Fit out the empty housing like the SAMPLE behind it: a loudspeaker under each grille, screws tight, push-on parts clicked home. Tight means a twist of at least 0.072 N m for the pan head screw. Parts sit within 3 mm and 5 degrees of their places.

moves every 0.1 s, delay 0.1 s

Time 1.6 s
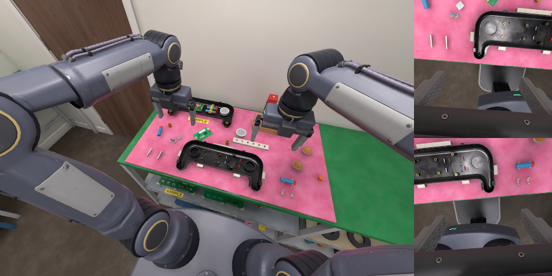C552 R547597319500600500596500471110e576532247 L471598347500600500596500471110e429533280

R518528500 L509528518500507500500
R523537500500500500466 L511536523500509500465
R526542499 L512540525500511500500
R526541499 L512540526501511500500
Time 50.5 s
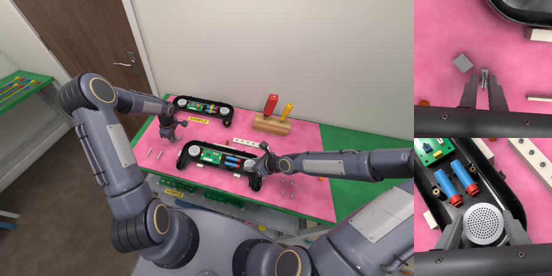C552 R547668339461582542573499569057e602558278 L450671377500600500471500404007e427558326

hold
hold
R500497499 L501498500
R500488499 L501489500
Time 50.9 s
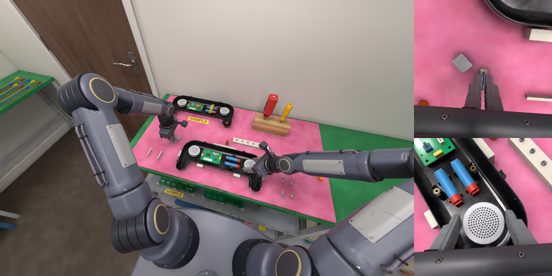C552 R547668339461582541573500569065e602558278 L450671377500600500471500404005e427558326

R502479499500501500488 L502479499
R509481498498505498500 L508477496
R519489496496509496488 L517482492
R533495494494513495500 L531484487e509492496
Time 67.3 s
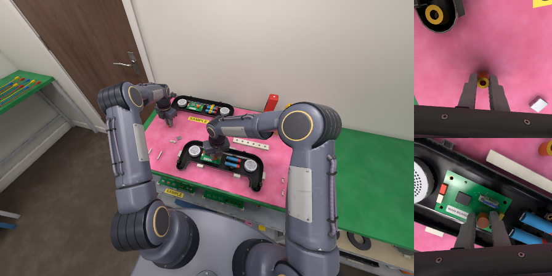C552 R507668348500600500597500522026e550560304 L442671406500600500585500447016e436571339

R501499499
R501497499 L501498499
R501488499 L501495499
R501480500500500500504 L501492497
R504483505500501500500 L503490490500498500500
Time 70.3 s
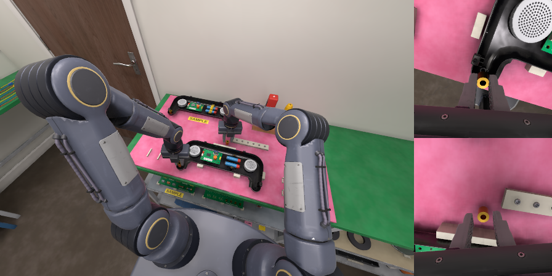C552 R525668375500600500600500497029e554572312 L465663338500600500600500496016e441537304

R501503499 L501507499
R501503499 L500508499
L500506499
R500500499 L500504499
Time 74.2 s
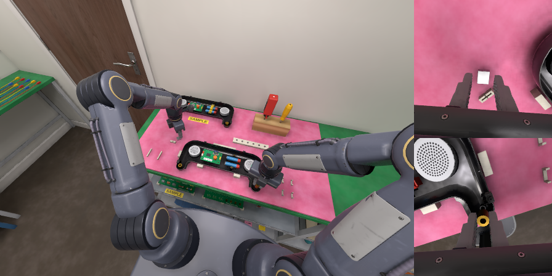C552 R551661312500600500585500447017e571538272 L459667385500600500544500410031e436558329

hold
hold
R501503499 L501506499
R501506498 L501512498500499500500
R500508498 L500513499
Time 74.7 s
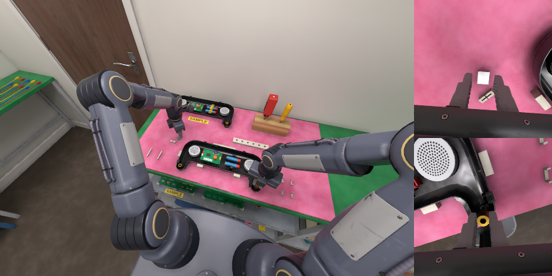C552 R550662312500600500585500447017e571538273 L459668385500600500544500410031e436558330

R500508499 L500510499
R500508499 L500506499
R500507499 L500504499
R500506499
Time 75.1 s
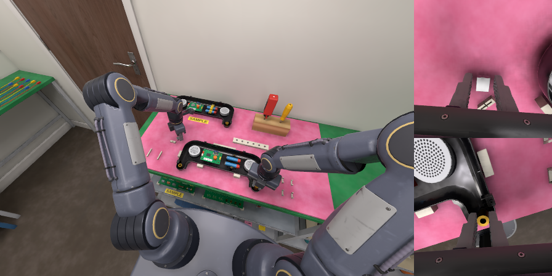C552 R550665312500600500585500447017e570539276 L459673384500600500545500410031e436561332

R500505499
L501499499
hold
hold
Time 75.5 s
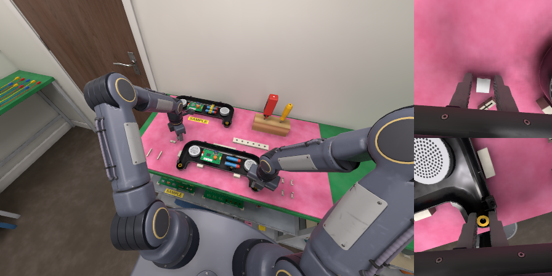C552 R550668312500600500585500447016e569540278 L459673384500600500545500411031e436561332

hold
R500500499500500500508 L500499499500500500478
hold
hold
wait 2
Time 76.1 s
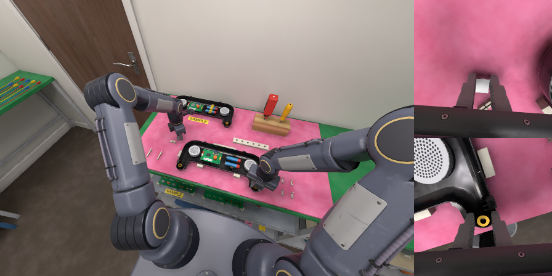C552 R550668312500600500585500447024e569540279 L459673384500600500545500410020e437561332

R501499499
R501494499 L500495499
R500484499 L500488499
R504480497500500500511 L505482496501503500500
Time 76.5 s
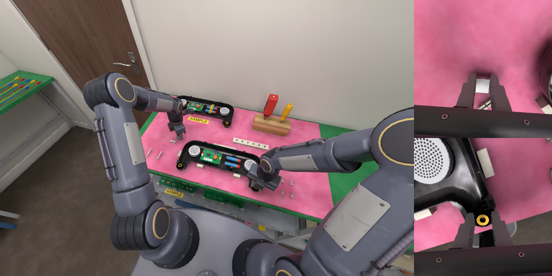C552 R550666311500600500585500447024e569540278 L459672384500600500545500411019e436561331

R511484494 L511479491501508500500
R522491489500500500523 L522479483500513500500
R534496485 L534479475499517500500
R540499482500500500513 L540484469500519500500
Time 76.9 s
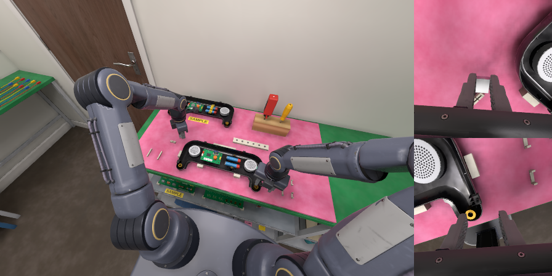C552 R557660309500600500585500447047e574537269 L466664379500600500532500405019e437555327

R543502480 L542490467500520500500
R542504480500500500511 L542496468500519500500
R542505481 L542502469500519500500
R540505482 L539506471500519500500
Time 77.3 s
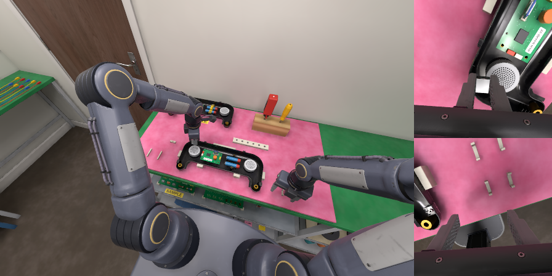C552 R575661300499600500585501447070e581536260 L484660366500600500502500400019e442550323

R538505483 L537510472499519500500
R531505486 L530512477500517500500
R520504491 L520514484500513500500
R510502495 L510511491500509499500
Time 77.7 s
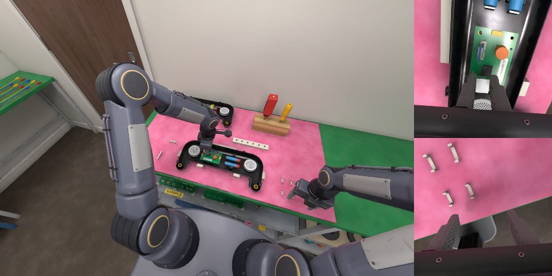C552 R590664294499600500585500447070e586537255 L499665355499600500476500403019e450551326

L503505496
R500500499
L499499499500500500500
hold
R499499499 L500499500499500503500
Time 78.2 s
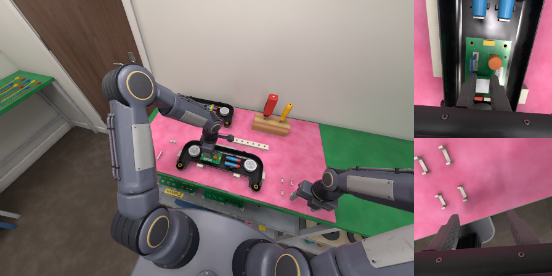C552 R592665293500600500585500447070e587538255 L500667354500600500470500405019e453553327

L501500500496500507500
L501500500496500508500e510510509
L500500500498500504500
L499501500
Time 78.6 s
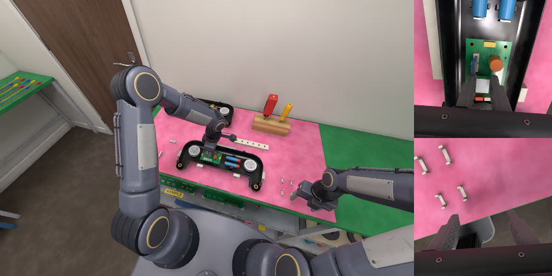C552 R592664293500600500585500447070e587538255 L501668354492600496470494405019e456555329

L499503500500500500500
L499503499
L498501498
L497500498
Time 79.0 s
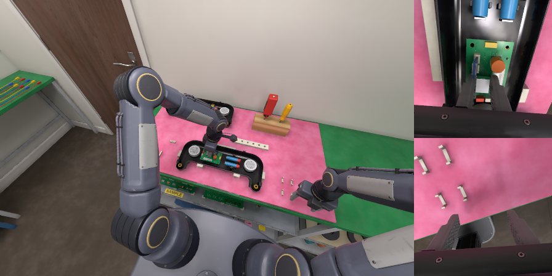C552 R592664293500600500585500447070e587538254 L501669354491600495470493405019e456556330

L496500498
L498500498501500499500
L499500499502500497500
L500500500502500495500
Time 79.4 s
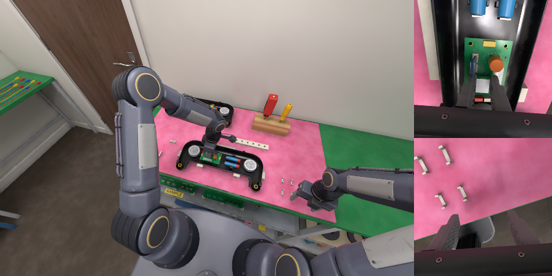C552 R592664293500600500585500447070e587538254 L500669354492600496470494405019e455555330

L500500500503500494500
L500500499503500495500
hold
hold
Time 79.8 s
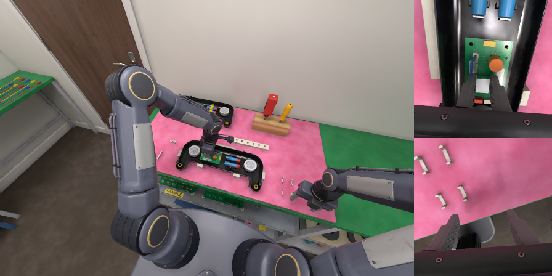C552 R592664293500600500585500447070e587538254 L500669354499600500470500405019e452554328

hold
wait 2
L498500500
hold
hold
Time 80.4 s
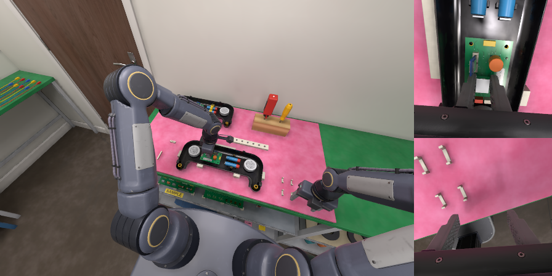C552 R592664293500600500585500447070e587538255 L500669354500600500470500405019e452554328

hold
L499504500
L499508500
L499510500
L498512500
L498513500
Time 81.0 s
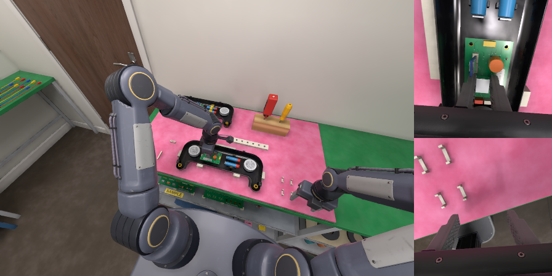C552 R592664293500600500585500447070e587538255 L500670354500600500470500405019e453554329

L498513500
hold
hold
hold
L498506500
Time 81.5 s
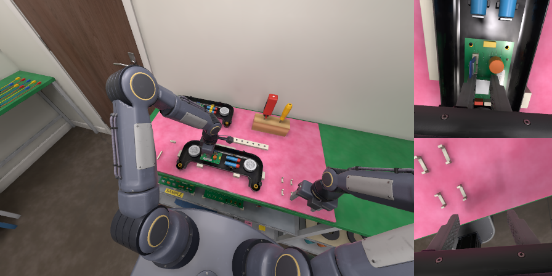C552 R592664294500600500585500447070e587538256 L500670354500600500470500405019e453555330

L498502500500500500510
L499501499500500500507
hold
L499500498
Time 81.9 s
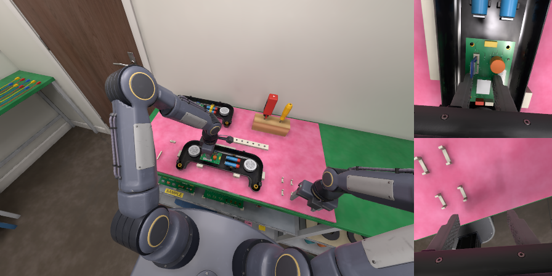C552 R592664293500600500585500447070e587538255 L500670354500600500470500405029e453554329

L499498498
L499488499
L500477500500500500488
L503477500
